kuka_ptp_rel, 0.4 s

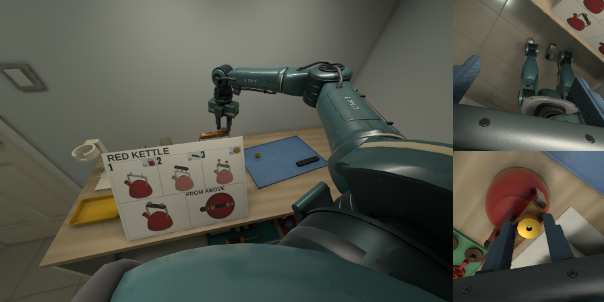R joints 98 49 -103 74 -83 84 -95, 549 -342 197, 0 0 -100, -87 -50 -1, 35. L joints -24 138 61 99 137 -103 49, 357 215 499, 0 0 -100, 0 -100 0, 110. Torso joints 433. Base. Head -34 43. Camera 98 -47 566, 60 -41 -68, -57 -82 0

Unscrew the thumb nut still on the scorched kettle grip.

R: PTP_REL {A1 1.55, A2 -0.05, A3 -2.54, A4 0.10, A5 1.57, A6 -1.18, A7 47.29}
L: PTP_REL {A1 0.03, A2 0.07, A3 0.03, A4 -0.11, A5 0.05, A6 -0.08, A7 -0.01}
